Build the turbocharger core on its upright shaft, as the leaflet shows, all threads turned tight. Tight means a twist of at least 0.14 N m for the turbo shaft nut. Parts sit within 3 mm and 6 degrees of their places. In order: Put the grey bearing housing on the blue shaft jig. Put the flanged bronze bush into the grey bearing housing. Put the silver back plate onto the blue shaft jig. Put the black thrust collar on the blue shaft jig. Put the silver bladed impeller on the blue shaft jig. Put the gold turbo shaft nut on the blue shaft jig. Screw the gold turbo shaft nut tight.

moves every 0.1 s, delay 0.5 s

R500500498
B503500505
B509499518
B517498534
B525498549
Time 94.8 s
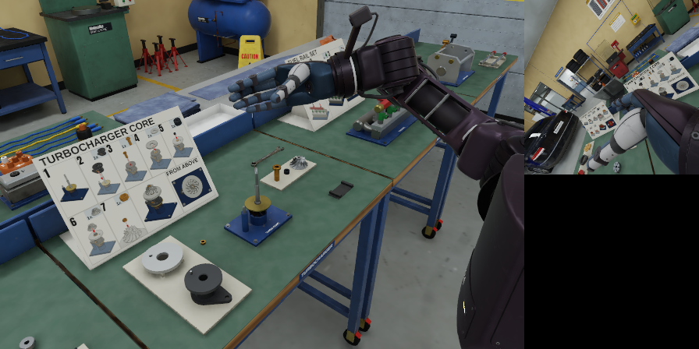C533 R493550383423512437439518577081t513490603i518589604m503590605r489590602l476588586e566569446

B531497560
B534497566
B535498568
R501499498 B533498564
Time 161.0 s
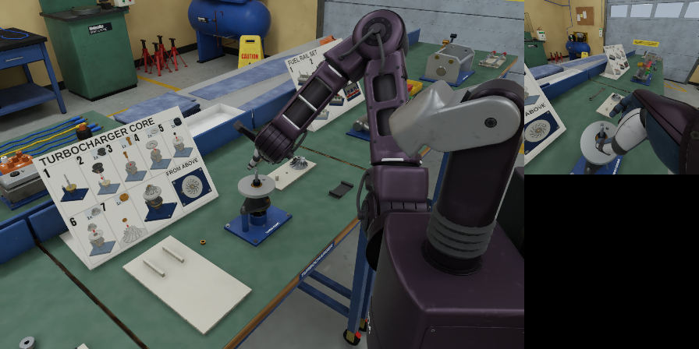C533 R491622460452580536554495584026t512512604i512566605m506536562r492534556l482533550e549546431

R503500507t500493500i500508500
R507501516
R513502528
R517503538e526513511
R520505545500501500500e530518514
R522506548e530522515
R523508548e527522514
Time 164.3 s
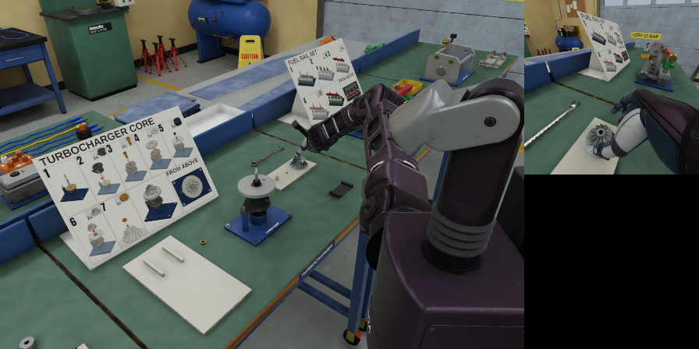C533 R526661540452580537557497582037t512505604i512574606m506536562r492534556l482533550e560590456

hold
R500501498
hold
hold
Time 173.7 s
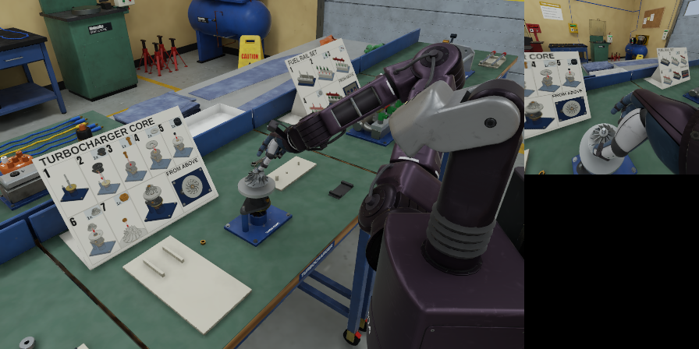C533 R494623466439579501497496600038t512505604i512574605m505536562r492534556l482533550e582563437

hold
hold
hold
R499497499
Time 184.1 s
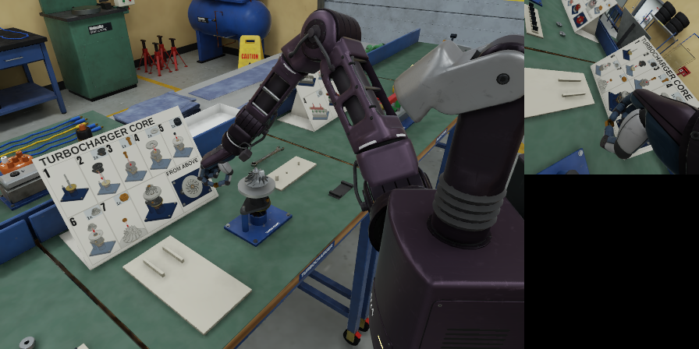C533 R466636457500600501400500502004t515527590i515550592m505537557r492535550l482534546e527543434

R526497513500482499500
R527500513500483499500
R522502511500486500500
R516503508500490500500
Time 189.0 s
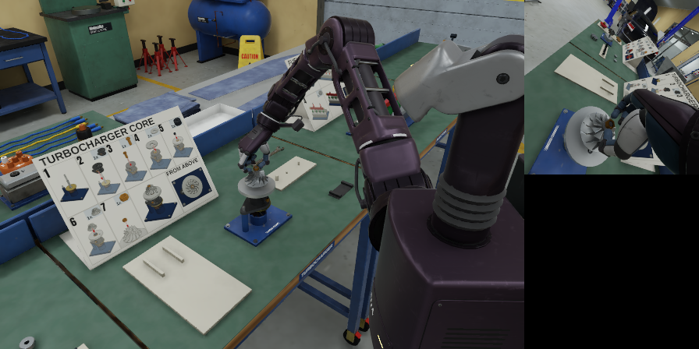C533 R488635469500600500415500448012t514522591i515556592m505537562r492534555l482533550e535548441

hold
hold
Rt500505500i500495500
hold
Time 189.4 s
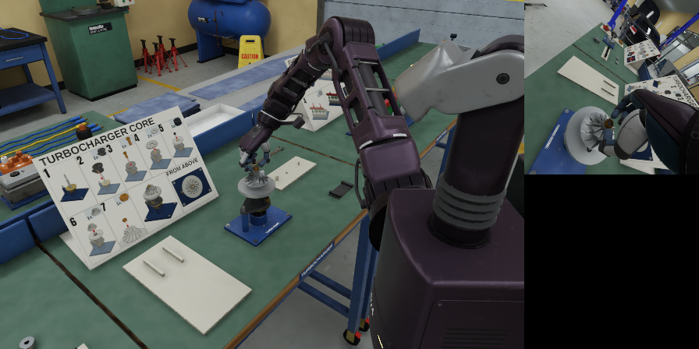C533 R489634469500600500416500445012t514523591i515556592m505537562r492534555l482533550e535549441

Ri500495500
Ri501494500
Ri500499500
Rt500497499i500499499
Rt501501498i501495497r500500499l500500499
Rt501506496i502490495m500500497r500500498l500500498
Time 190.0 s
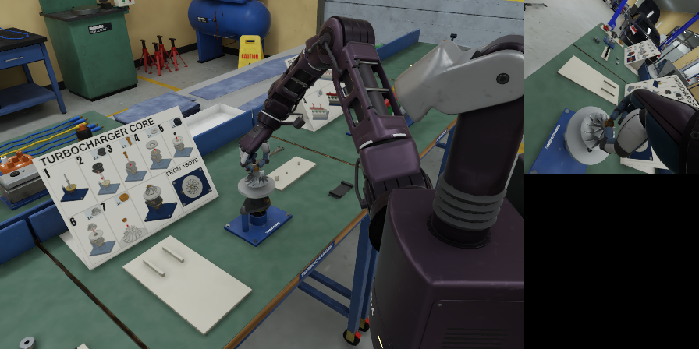C533 R489634469500600500416500445005t514527591i515552592m505537562r492534555l482533550e535548441

Rt501510495i502488493r500500497
Rl501500498
Rt501510496i502488493m500500497r500500498l501500498
Rr500500498
R501500499500506500500m500500497r500500498l500500498
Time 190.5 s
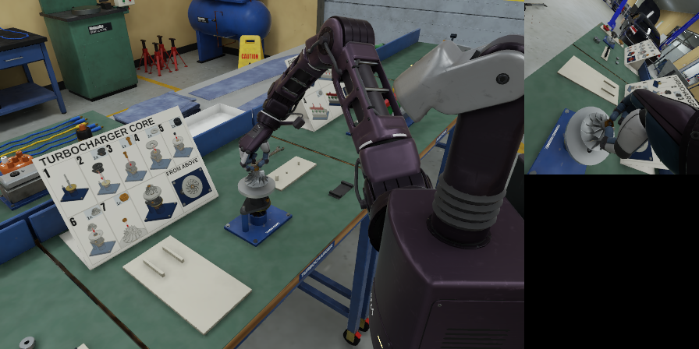C533 R489634469500600500416500445004t515527590i515550592m505537562r492534555l482533550e535548441

R502500499500517500500t501510495m500500497r500500498l500500498
R500500500500531501500t502510496i494491495r500500498
R499500501500545501500
R498499501500554500500i495490495m500501498r499501498l500500498
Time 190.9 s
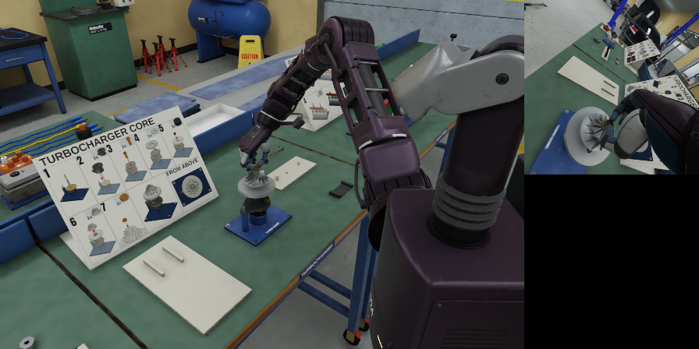C533 R489634469500600500416500445002t515528589i519549592m505537558r492534552l483533547e535548441

R498500504500558500500t503510495i498488493
R500501504500557500500
R503501503500553499500e541518515
R505501502499552499500t498512493i502487491r500501499l500501499
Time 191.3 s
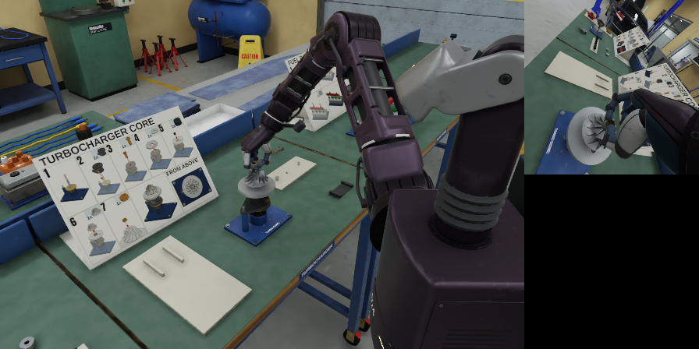C533 R490634469499600500403499475000t513530589i521547592m506537555r492533550l482533545e540543438

R505501500500555500500e493513511
R504500499500557500500e474508507
R504500498500557500500e464506504
R504500498500557500500t494511494r500501499l500501500e456503499
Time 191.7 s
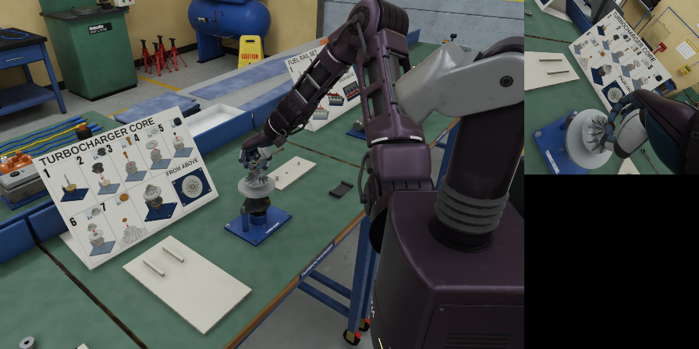C533 R488634468499600500415499553001t517529590i515548593m506538553r491534548l482533544e554544439

R505500497500557500500e452500493
R504500496500557500500e451499487
R505500496500557499500e452502485
R504500495499557500500e456507487
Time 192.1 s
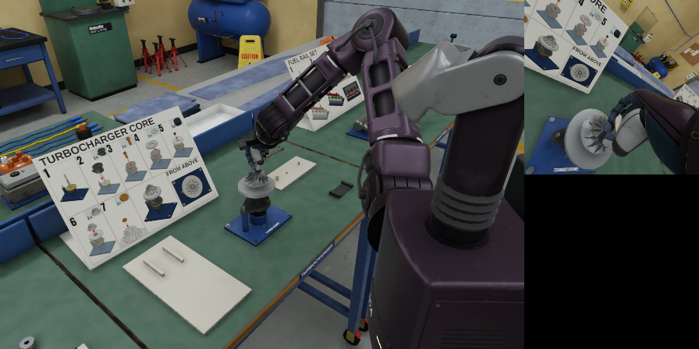C533 R489634469500600500480500598001t519529590i517548593m506538553r492535547l482534543e546548442

R504500494500557500500e461512490
R504500494500552500500e465513490
R503500493500541500500t498511494e467511486
R501500493500528501500e472508485
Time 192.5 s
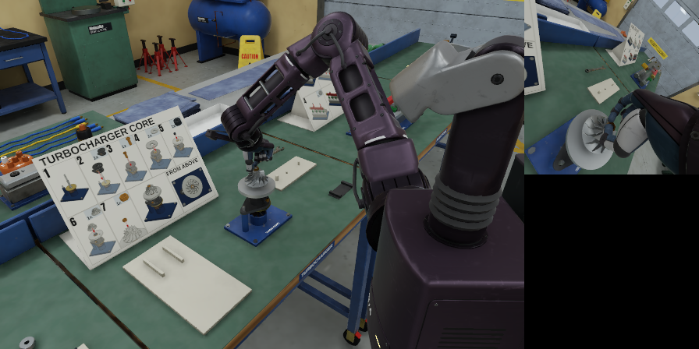C533 R489634469500600500559500581001t515529591i517547593m506538553r492536547l482535543e525548438

R500500493500513501500e483505491
R500499493500504500500
Rt504512494
hold
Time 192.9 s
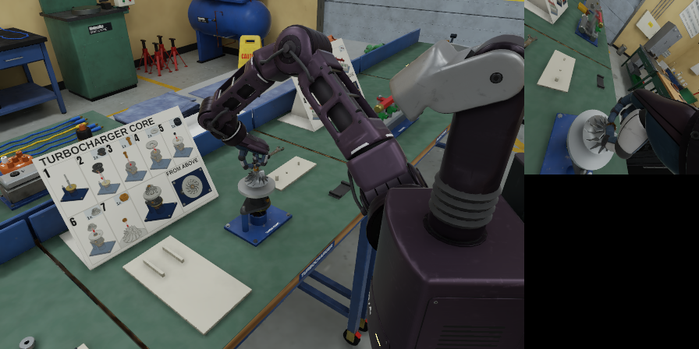C533 R489634470500600500599500515002t513528590i517546592m506538553r492536547l482535543e511552432

R500499492t504511495i500489493r500500501
Rt503506497i500495495m500499503r500499502l501499502
Rt502499499i499504498m500498506r500498505l501498504
Rt501495500i497509499m500499506r500498507
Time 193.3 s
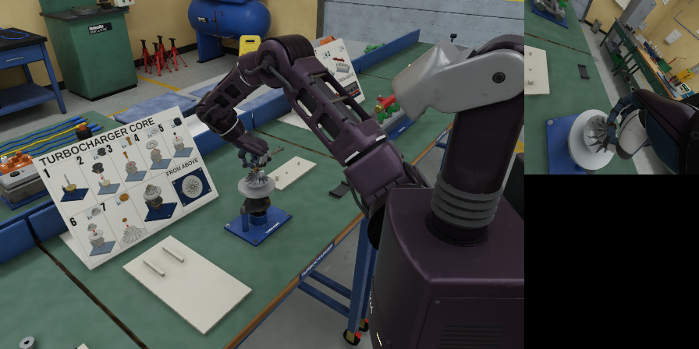C533 R489634470500600500600500497001t511528590i517546592m506538553r492536547l482535543e506553430

Rt500494501i498509500m500500505r500499506l500499503
Rt499495501i497507500m500501504
Ri498502500l500500501
Rt499500500i499500500r500500501l500500501
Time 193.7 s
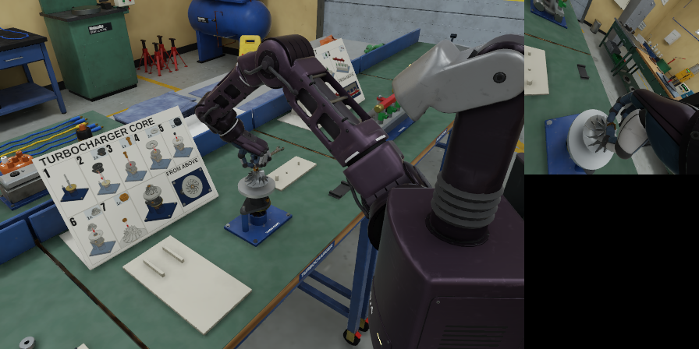C533 R489634469500600500600500497001t514529590i518547592m506537554r492535548l482534544e506553430

R501500500500497500500l500500501
R501500498500490500500t500501500i500499500l500500501
R501500498500484500500l500500501
R501499499500481500500l501500501e510493502
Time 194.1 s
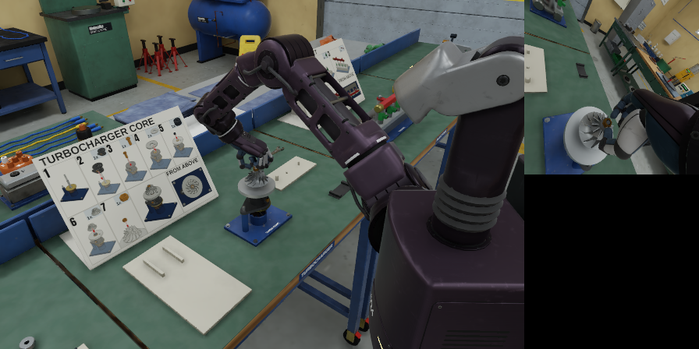C533 R489634467500600500600500497011t515523591i515557591m506537561r492534554l482533547e506553429

R501499499500474500500e517491506
R502500500500461501500e527488509
R502499500500450501500l500500501e539488516
R501499499500444500500e548493522
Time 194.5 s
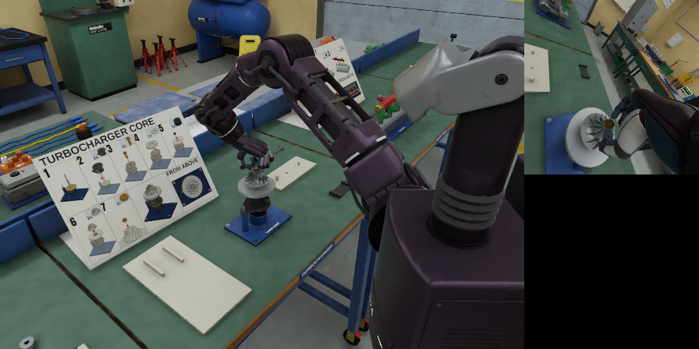C533 R489634468500600500600500507011t514523591i514556591m506537562r492534555l482533549e507551429

R501499499501443500500e551499522
R500500500501444501500e552502519
R500500500500444501500
R500499500501444500500
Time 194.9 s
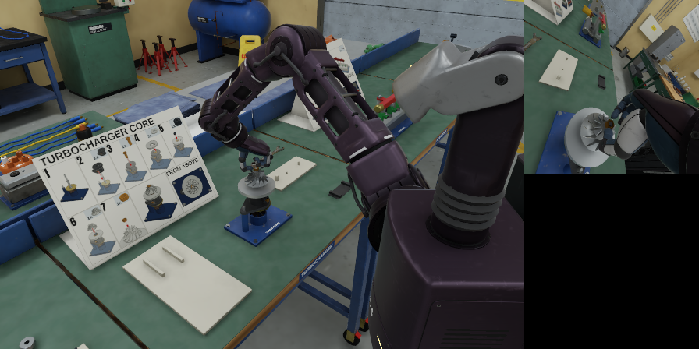C533 R490634468500600500586500552010t514524591i514556591m506537562r492534555l482533549e518546433

R500499500501444500500e541498501
R499499500500444500500
R499499501500444500500e521494495
R500500501501444501500
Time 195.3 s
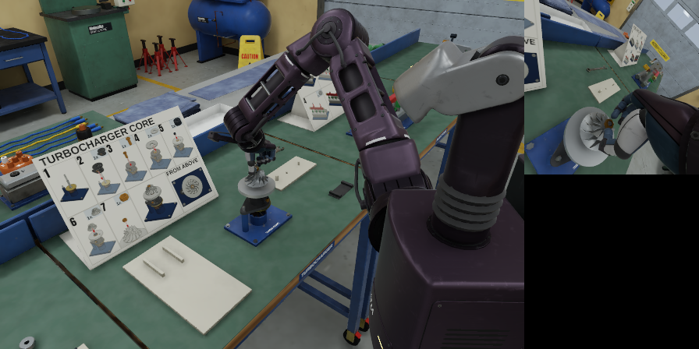C533 R490634469500600499518501598010t514524591i514556591m506537562r492534555l482533550e540546440

R499499502501445501500
R497498502501445500500e461493492
R496498500501444500500
R500500500500444499500
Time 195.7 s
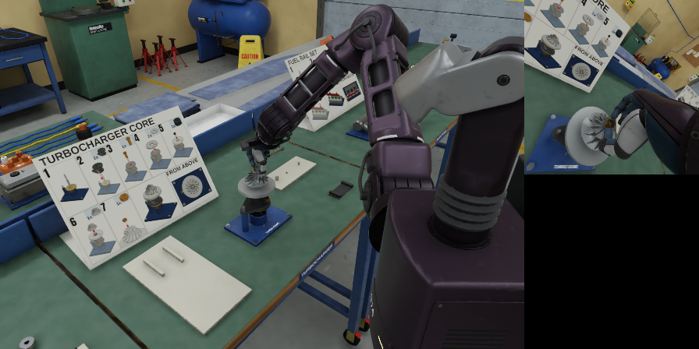C533 R490634469500600499439501579010t514524591i514556591m506537562r492534555l482533550e553545440

R501500501499445499500e475523516
R500500500500444499500e466525513
R498500498500449500500e467525510
R498500497499464500500
